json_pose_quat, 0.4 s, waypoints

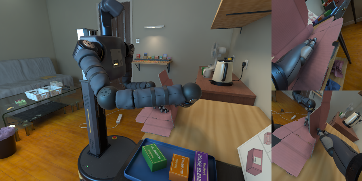R 536 -155 814, -19 11 -98, -19 97 14, 20, tips 55 104 74, 25 137 103, 5 141 114, -17 145 97, -40 123 85. L 389 44 708, 18 -28 -94, -67 67 -32, 30, tips 55 -104 74, 27 -144 96, 4 -153 102, -17 -145 97, -40 -123 85. Base. Camera 631 -799 1154, -41 86 -31, 91 43 -1
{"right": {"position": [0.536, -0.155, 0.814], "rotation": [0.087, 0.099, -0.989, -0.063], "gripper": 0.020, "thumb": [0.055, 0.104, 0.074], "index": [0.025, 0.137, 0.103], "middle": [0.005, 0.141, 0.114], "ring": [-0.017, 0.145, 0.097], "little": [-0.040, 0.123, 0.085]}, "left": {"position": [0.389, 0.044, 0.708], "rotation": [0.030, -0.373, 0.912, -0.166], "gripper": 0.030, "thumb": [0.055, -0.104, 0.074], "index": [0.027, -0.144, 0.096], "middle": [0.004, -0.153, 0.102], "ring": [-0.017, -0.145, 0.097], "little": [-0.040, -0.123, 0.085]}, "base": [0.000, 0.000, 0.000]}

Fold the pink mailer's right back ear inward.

{"right": {"position": [0.595, -0.177, 0.786], "rotation": [0.006, 0.067, -0.992, -0.104], "gripper": 0.029, "thumb": [0.055, 0.104, 0.075], "index": [0.026, 0.143, 0.096], "middle": [0.004, 0.153, 0.102], "ring": [-0.018, 0.145, 0.098]}, "left": {"position": [0.387, 0.045, 0.699], "rotation": [0.015, -0.372, 0.917, -0.145], "gripper": 0.016, "thumb": [0.056, -0.104, 0.075], "index": [0.026, -0.143, 0.097], "middle": [0.005, -0.143, 0.112], "ring": [-0.018, -0.139, 0.103], "little": [-0.040, -0.123, 0.084]}}
